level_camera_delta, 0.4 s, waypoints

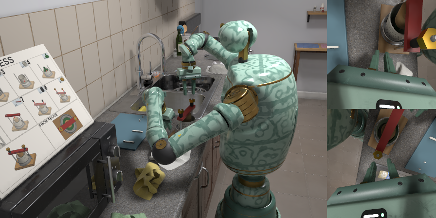R 107 536 1463, 1 100 -7, -97 -1 -25, 31. L -5 646 1312, 27 87 42, 84 0 -54, 15. Base. Camera 726, -1 39 92, 100 4 0

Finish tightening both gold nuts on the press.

R469509545486510496486 L479454482483480507513 B500500500
